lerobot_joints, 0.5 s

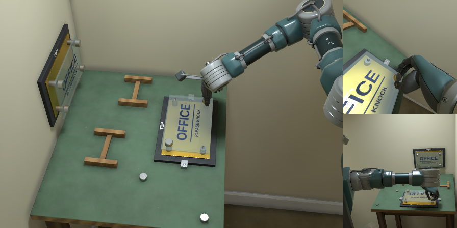R joints 92 106 -118 114 46 -86 126, 261 -568 907, 1 0 -100, -29 -96 0, 22, tips 12 27 124, 23 67 125, 4 61 125, -10 43 56, -22 41 51. Torso joints 748. Base. Camera 597 399 1919, -15 -67 -73, -98 21 1
{"j1.pos": 92.2, "j2.pos": 105.7, "j3.pos": -118.4, "j4.pos": 114.2, "j5.pos": 45.6, "j6.pos": -86.2, "j7.pos": 125.9, "grip.pos": 23, "thumb_x.pos": 11.8, "thumb_y.pos": 26.6, "thumb_z.pos": 123.8, "index_x.pos": 23.0, "index_y.pos": 67.3, "index_z.pos": 124.7, "middle_x.pos": 4.1, "middle_y.pos": 60.8, "middle_z.pos": 124.7, "ring_x.pos": -10.3, "ring_y.pos": 42.9, "ring_z.pos": 56.3, "little_x.pos": -21.9, "little_y.pos": 41.2, "little_z.pos": 51.0, "t1.pos": 747.5, "forward.pos": 0.0, "left.pos": 0.0, "turn_left.pos": 0.0}

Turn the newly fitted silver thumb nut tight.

{"j1.pos": 91.0, "j2.pos": 111.2, "j3.pos": -118.3, "j4.pos": 118.0, "j5.pos": 38.4, "j6.pos": -76.4, "j7.pos": 111.3, "grip.pos": 24, "thumb_x.pos": 15.3, "thumb_y.pos": 31.9, "thumb_z.pos": 122.7, "index_x.pos": 22.9, "index_y.pos": 67.5, "index_z.pos": 124.7, "middle_x.pos": 6.4, "middle_y.pos": 65.8, "middle_z.pos": 123.8, "ring_x.pos": -10.2, "ring_y.pos": 40.1, "ring_z.pos": 65.1, "little_x.pos": -21.1, "little_y.pos": 39.3, "little_z.pos": 59.3, "t1.pos": 748.5, "forward.pos": -0.1, "left.pos": 0.3, "turn_left.pos": 0.0}
